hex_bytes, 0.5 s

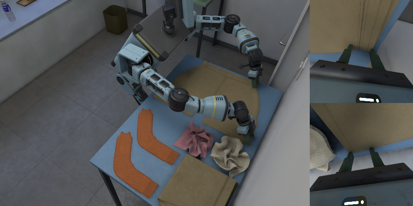R 485 1142 676, 41 87 -28, 56 0 83, 47. L 619 1138 1080, 26 95 -18, 57 0 82, 50. Base. Camera 1962, -2 77 63, 100 3 0

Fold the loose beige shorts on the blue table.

8018007FF8008008008B27FC8017F48008008008BE800800800
